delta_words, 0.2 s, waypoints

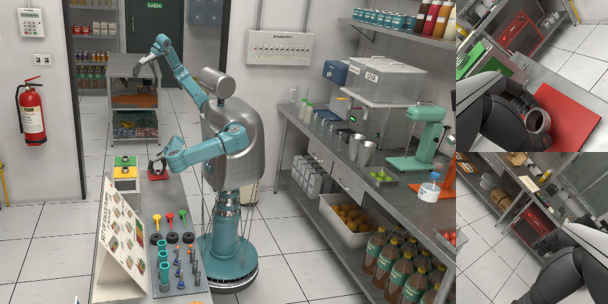R -430 553 2129, 0 100 0, -94 0 -34, 96, tips 15 -12 123, 21 106 124, 4 106 125. L -317 1019 1855, 0 100 0, 100 0 5, 32, tips 15 -21 124, 24 -70 126, 6 -67 126. Base. Camera 1039, 3 42 91, 100 -8 0

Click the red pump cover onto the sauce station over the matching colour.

R tipaway 0 L up 9 close 17t501481496i499511497m500505497 B500499500
